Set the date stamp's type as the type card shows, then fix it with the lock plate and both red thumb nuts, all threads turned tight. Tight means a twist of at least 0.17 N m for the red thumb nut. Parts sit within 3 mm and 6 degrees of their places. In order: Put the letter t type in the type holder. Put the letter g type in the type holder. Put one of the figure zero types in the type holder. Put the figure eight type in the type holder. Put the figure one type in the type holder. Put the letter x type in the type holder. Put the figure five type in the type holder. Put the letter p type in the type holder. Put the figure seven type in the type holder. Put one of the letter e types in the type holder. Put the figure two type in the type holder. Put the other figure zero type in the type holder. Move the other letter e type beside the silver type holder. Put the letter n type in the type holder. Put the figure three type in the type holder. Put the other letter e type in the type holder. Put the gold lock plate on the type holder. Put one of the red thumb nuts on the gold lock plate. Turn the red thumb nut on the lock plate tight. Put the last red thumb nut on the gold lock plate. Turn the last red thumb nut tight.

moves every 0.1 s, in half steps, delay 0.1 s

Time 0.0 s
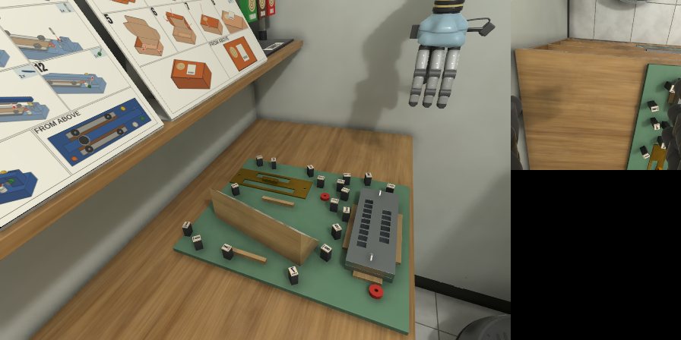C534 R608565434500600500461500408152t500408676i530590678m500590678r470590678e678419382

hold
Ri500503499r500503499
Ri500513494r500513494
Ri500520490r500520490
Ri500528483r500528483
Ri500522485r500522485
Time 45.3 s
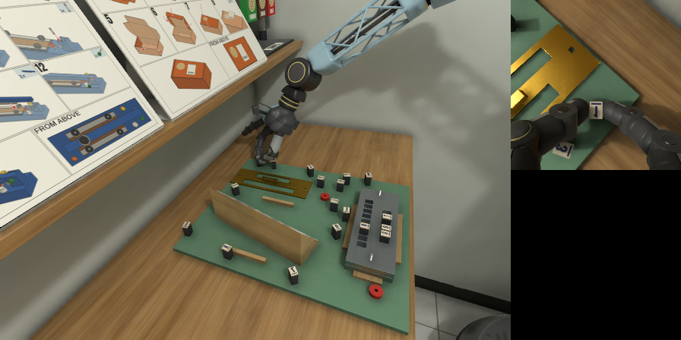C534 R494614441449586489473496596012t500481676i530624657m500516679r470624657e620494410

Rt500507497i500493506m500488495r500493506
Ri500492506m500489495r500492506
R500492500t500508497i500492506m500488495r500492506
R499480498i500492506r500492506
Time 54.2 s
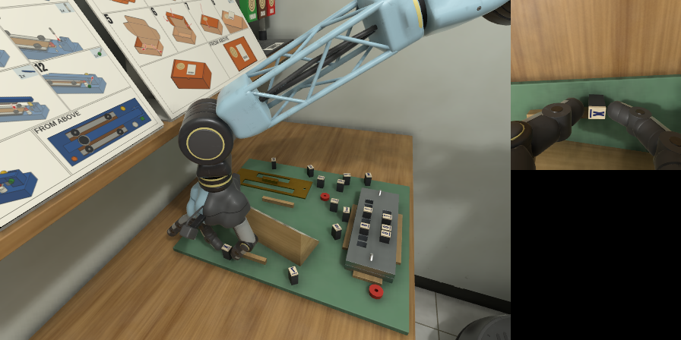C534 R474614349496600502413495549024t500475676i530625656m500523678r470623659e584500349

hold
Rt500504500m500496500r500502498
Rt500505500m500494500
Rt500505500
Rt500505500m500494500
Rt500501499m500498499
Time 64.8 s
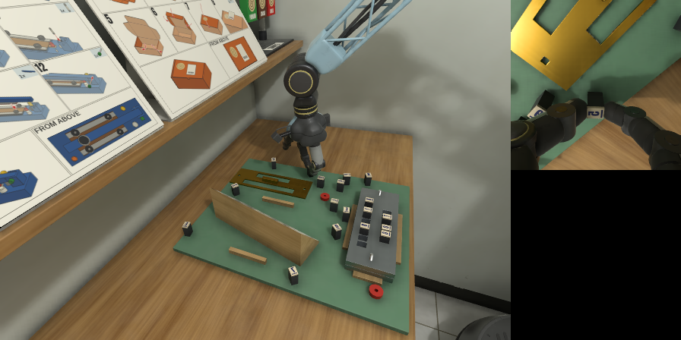C534 R531613421510599509471495596013t500480675i530618663m500517677r470617663e607471381

R510428480500526503500i500492506r500492505
R517422457499550506500i500492505r500492505
R525438435501574507500i500492505r500492505
R531462420499590508500i500493504r500492505e517436444
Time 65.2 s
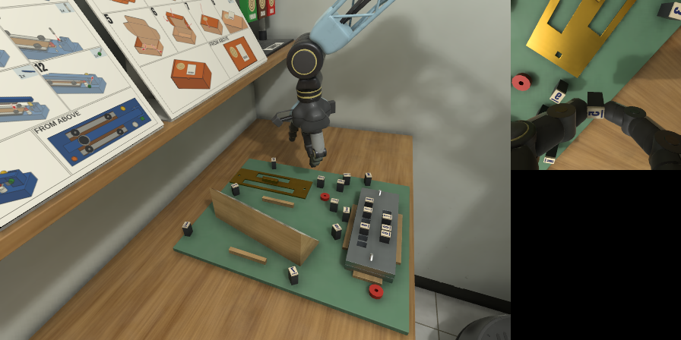C534 R533600415508599506496495600013t500480675i530608670m500517678r470607669e611458373

R532482414498596507500i500493504r500492505e514446443
R533494416496598505500i500494503r500492504e509456443
R534500413497600502500e504462436
R532500411497602502500i500496502e505464435
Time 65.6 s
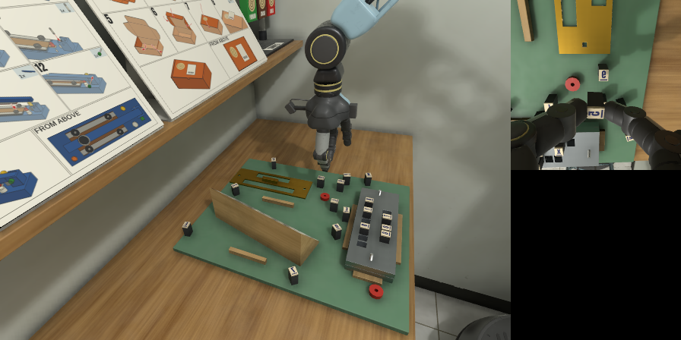C534 R539597400506600500553497585013t500480675i530601674m500517678r470599674e613450364

R534498410496604501500i500496502r500497501e505466435
R536500409493606498500
R536504409492606496500
R534514410492602496500
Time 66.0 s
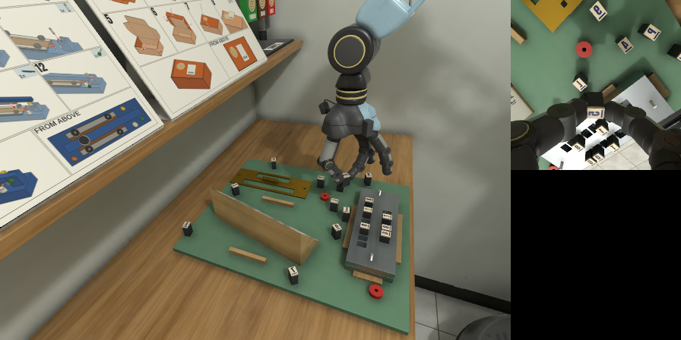C534 R546597382502600494596499526013t500480675i530597676m500517678r470595676e614443351

R529518424494588495500
R522518447494562495500e492498453
R512512470495536496500e490502465
R506506488
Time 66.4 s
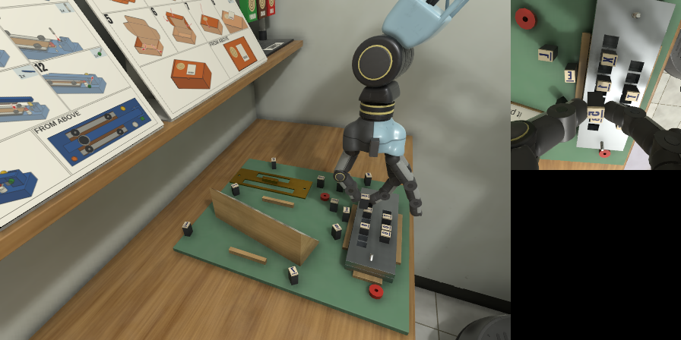C534 R552600365500599488593496462013t500480675i530596676m500517678r470594676e614440337

hold
hold
hold
R500502500
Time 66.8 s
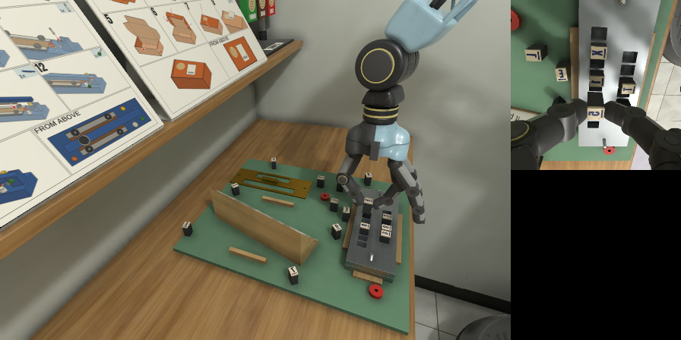C534 R553601365499599487591495459013t500480675i530596676m500517678r470594676e613440337

R502504499502500499500e495506486
R503508498e490508477
R502510496502498499500e487510480
R502510499e489510489
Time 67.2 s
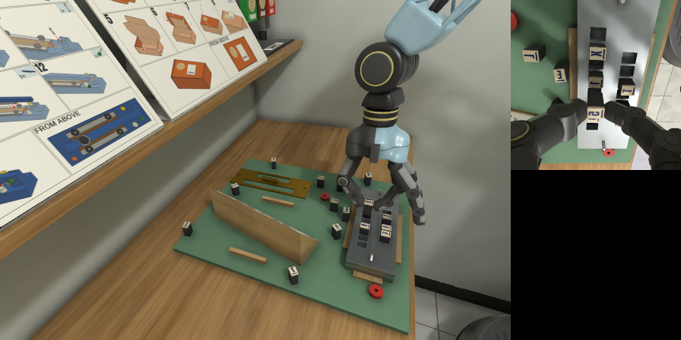C534 R553602364500599488591495460013t500480675i530596676m500517678r470594676e612442334

R501512502
R500512500
R500510500
R500510500
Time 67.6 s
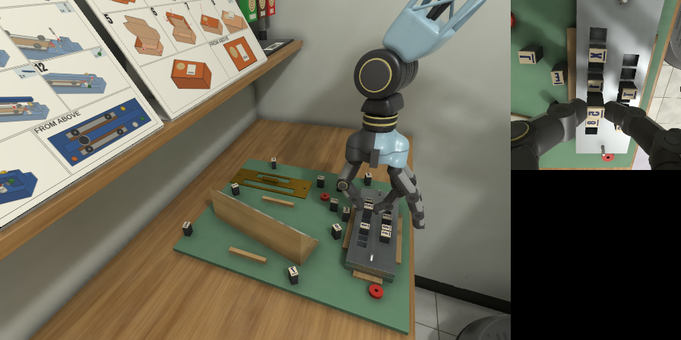C534 R553604364500599488592495460013t500480675i530596676m500517678r470594676e610443333

R500512500
R500512500
R498512501
R500510500
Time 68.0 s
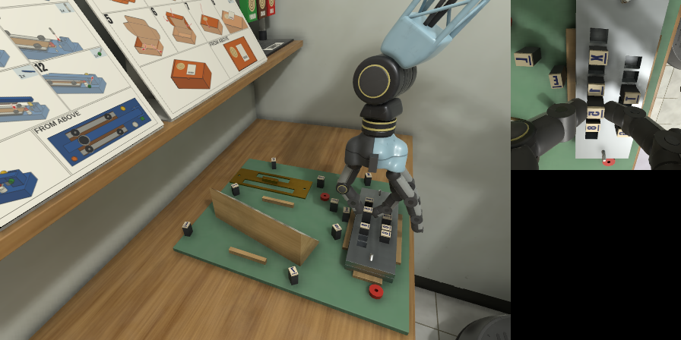C534 R553607364501599488592495460013t500480675i530596676m500517678r470594676e609445334

R500510500
R500508500
hold
hold
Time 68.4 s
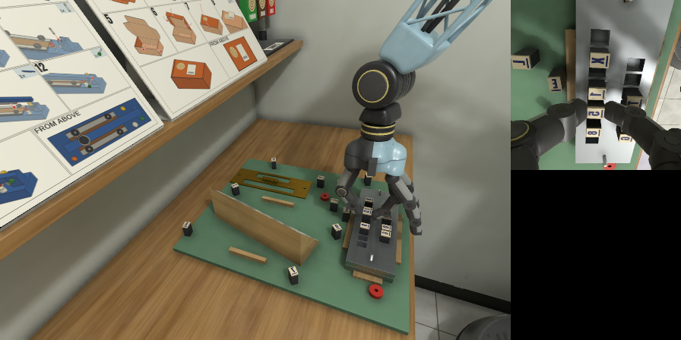C534 R553609364501599488592495460013t500480675i530596676m500517678r470594676e608446334

hold
Rt500504499m500494498
Rt500501500m500499500
Rt500499500m500501500
hold
Rt500499500m500500499
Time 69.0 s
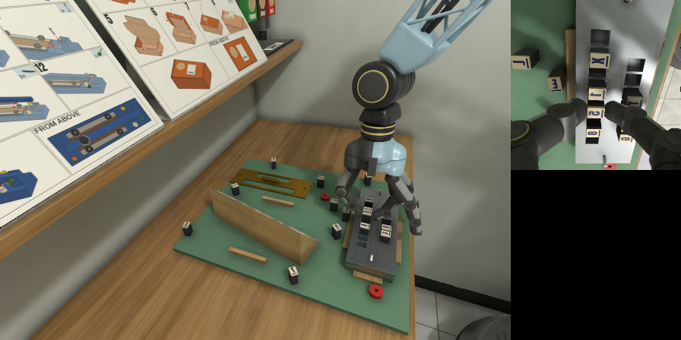C534 R553609364500599488592495460016t500479676i530596676m500519678r470594676e608446334

Rt500499500m500501500
Rt500496500m500503500
hold
Rt500498500i500507497m500503500r500507497
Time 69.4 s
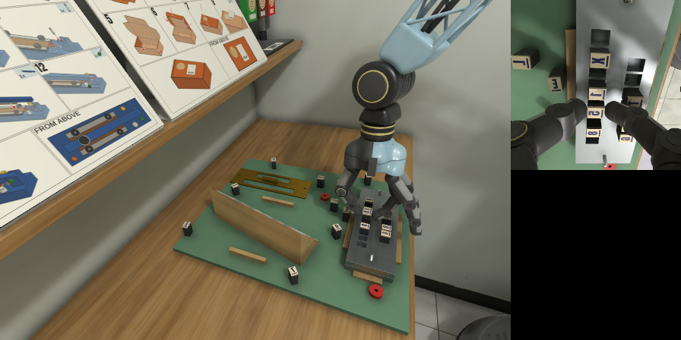C534 R553609364500599488592495460019t500478676i530596676m500520678r470594676e608446334

Rt500499500i500517490r500516491
R501494502i500521487r500517491
R501484502i500518487r500516490
R501474507i500512490r500514490
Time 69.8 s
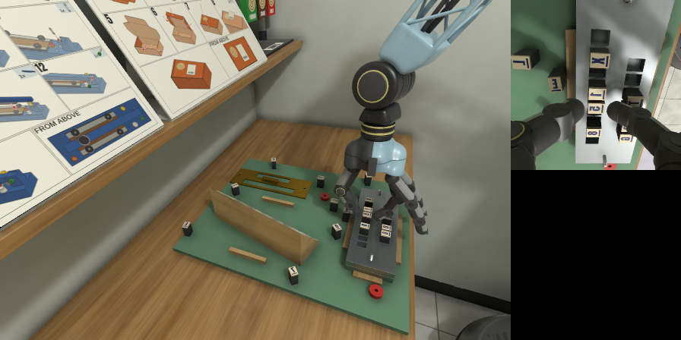C534 R553608364500599488592495460024t500476676i530614666m500522678r470610668e609445334

R502468522502496499500t500499500i500508493r500512491
R501472547504492499500r500509493
R503484582506486498500
R505496608507480499500
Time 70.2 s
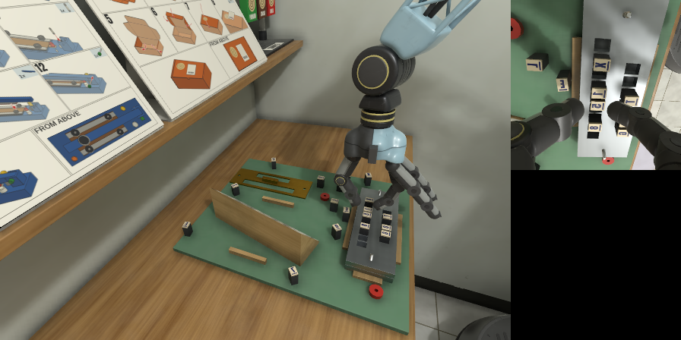C534 R553603369501599489593495463024t500475676i530623658m500522678r470623658e611443334

R504502623509476498500
R504506626509476498500
R504516619509478498500
R505524600509482498500
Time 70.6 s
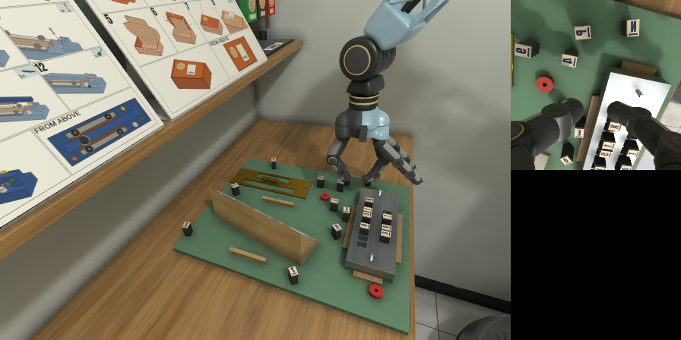C534 R554603392503600495597495477025t500475676i530624657m500522678r470625657e609447344

R503522569506486498500e491526540
R501514537e497516525
R501506514
R501502504501500502500
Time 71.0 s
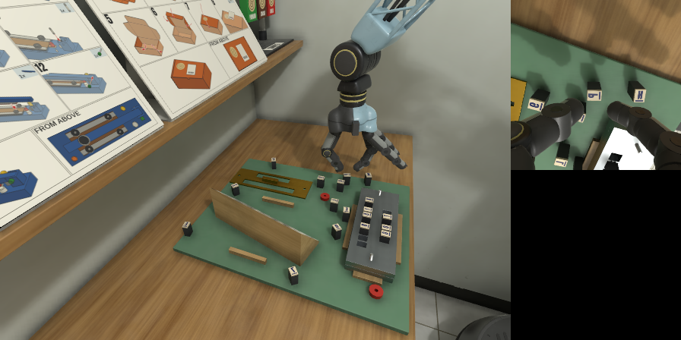C534 R555607408505600499599495487025t500475676i530624657m500522678r470625657e607453353

hold
hold
R499512498500498500500
R499526498
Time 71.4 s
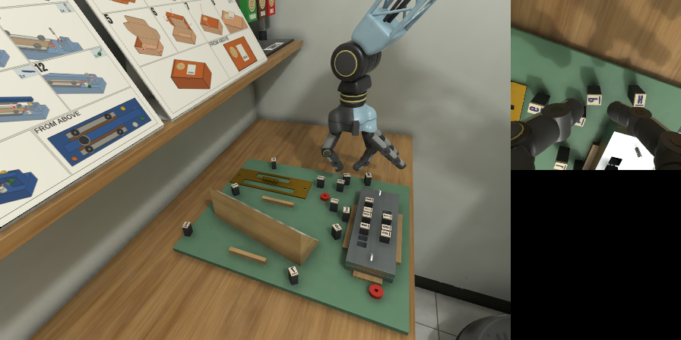C534 R555607409505600499599495487025t500475676i530624657m500522678r470625657e607453353

R497532500500498500500
R498526501
R500520500
R502516499
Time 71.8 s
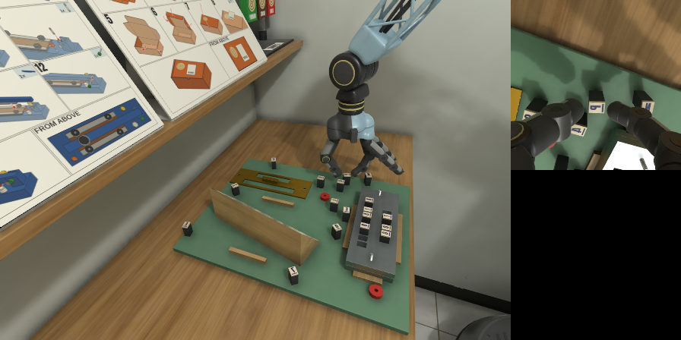C534 R554612409505600499599495489025t500475676i530624657m500522678r470625657e605456355

hold
hold
hold
hold
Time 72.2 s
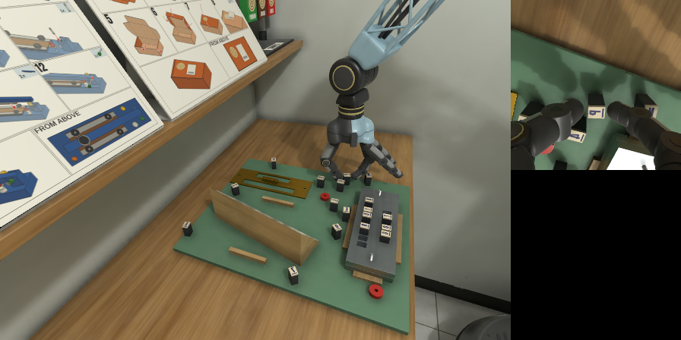C534 R554614408505600499599495489025t500475676i530624657m500522678r470625657e604458355

Rt500501500m500499500
R500500500t500505500m500496500
hold
Rt500505500m500496500
Rt500505500m500495500
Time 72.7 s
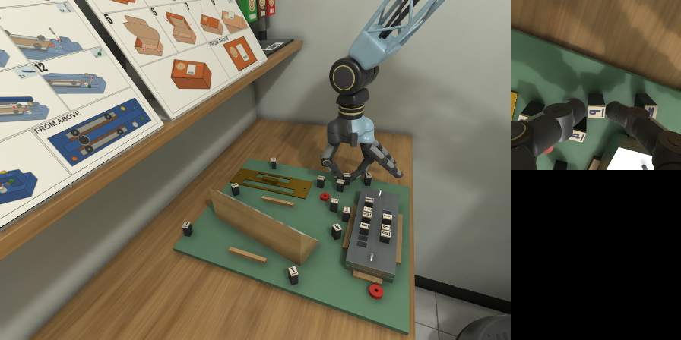C534 R554614408505600499599495489019t500478676i530624657m500520678r470625657e604458355

Rt500505500
Rt500502499m500496498
Rt500504498i500495504m500492497r500497503
R500498500t500506497i500493506m500488495r500492507
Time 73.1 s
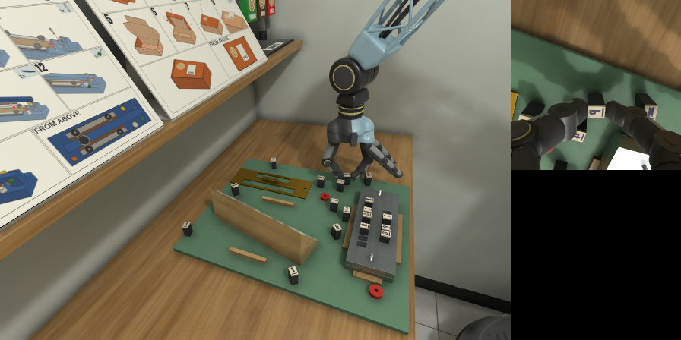C534 R554614408505600499599495489015t500480676i530624657m500518678r470625657e604458355

R500486500i500492506m500489496r500491508
R500468497t500507498i500492506m500488496r500491507
R501442479501506502500i500492506r500491506
R503424452502512499500i500492505r500493505
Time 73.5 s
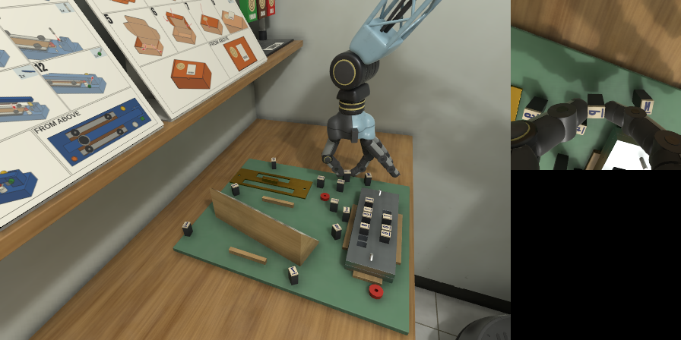C534 R554610408504600499599496488013t500481676i530614665m500517678r470614666e605456354

R505428415502520499500t500508497i500492505m500489496r500492505
R506450384500528500500i500492505r500492505
R507484373500532500500i500492505
R508508377499530498500i500492505r500495503
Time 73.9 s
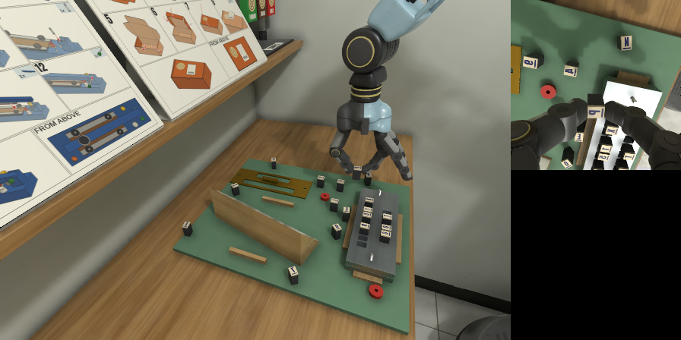C534 R556598386503600499595497470013t500481676i530604672m500517678r470604672e611443335

R506520407499522498500i500492504r500496502
R502516440499514498500e490506447
R502508473e489508466
Ri500498501r500498501
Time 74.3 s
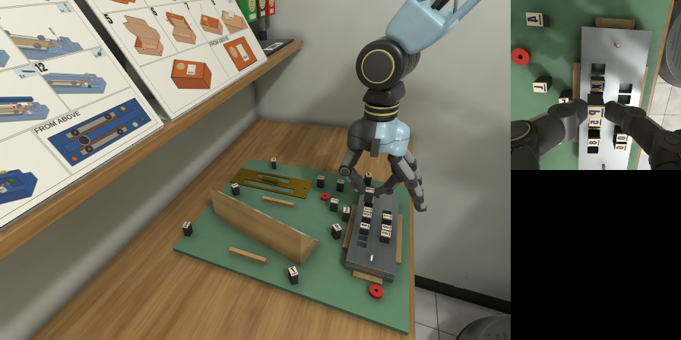C534 R557601373504600499591496459013t500481676i530596676m500517678r470600674e610443326

hold
R501500504
hold
hold
